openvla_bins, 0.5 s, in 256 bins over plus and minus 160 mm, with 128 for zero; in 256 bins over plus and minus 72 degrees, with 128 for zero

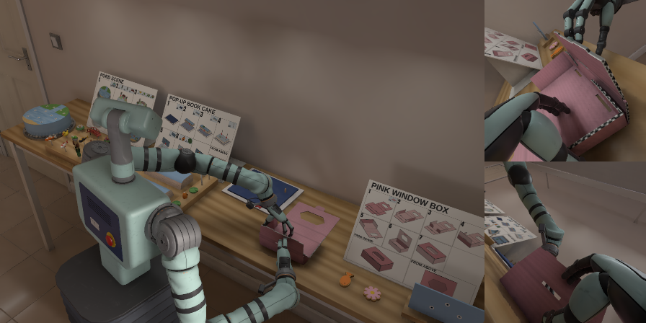R 136 311 1553, 7 -4 100, 3 -100 -4, 53, tips 13 7 104, 18 72 105, 3 73 105. L 127 267 1691, -11 85 51, -89 -31 33, 81, tips 13 11 103, 23 -77 107, 2 -91 104. Base. Camera 2043, -1 -83 -56

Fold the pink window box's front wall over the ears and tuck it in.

141 120 142 121 127 128 169 128 128 128 128 128 128 128 128 128 128 128 128 128 128 128 255 128 128 128 125 121 126 129 129 129 128 128 128
